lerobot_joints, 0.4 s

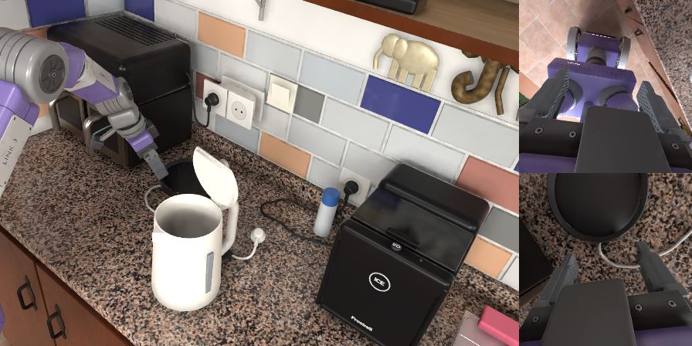R joints 1 35 -26 90 -35 37 68, 515 -445 95, 17 -37 -91, -91 -42 0, 81. L joints -48 14 2 89 -13 93 51, 296 -23 382, 0 0 -100, 0 -100 0, 94. Torso joints 201. Camera -418 -503 756, 79 -18 -58, -14 -98 12
{"right_j1.pos": 1.4, "right_j2.pos": 35.2, "right_j3.pos": -26.0, "right_j4.pos": 89.8, "right_j5.pos": -34.6, "right_j6.pos": 36.8, "right_j7.pos": 67.6, "right_grip.pos": 86, "left_j1.pos": -48.0, "left_j2.pos": 13.6, "left_j3.pos": 1.6, "left_j4.pos": 88.7, "left_j5.pos": -13.2, "left_j6.pos": 93.2, "left_j7.pos": 50.7, "left_grip.pos": 100, "t1.pos": 201.0}

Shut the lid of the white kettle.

{"right_j1.pos": 9.7, "right_j2.pos": 46.8, "right_j3.pos": -28.3, "right_j4.pos": 72.1, "right_j5.pos": -35.1, "right_j6.pos": 33.1, "right_j7.pos": 65.6, "right_grip.pos": 98, "left_j1.pos": -48.0, "left_j2.pos": 13.6, "left_j3.pos": 1.6, "left_j4.pos": 88.7, "left_j5.pos": -13.2, "left_j6.pos": 93.1, "left_j7.pos": 50.8, "left_grip.pos": 100, "t1.pos": 201.0}
